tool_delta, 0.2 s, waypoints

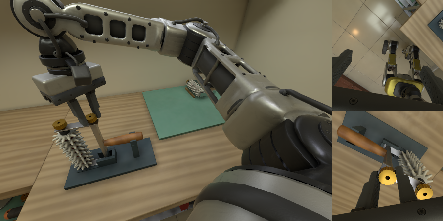R -192 212 258, 0 100 0, -52 0 -85, 26. L -396 -30 -27, 0 100 0, 70 0 72, 110. Base. Head -46 37. Camera 1271, 0 60 80, 100 0 0

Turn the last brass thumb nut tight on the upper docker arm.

R500500500500500556496 L500500500 B499500500
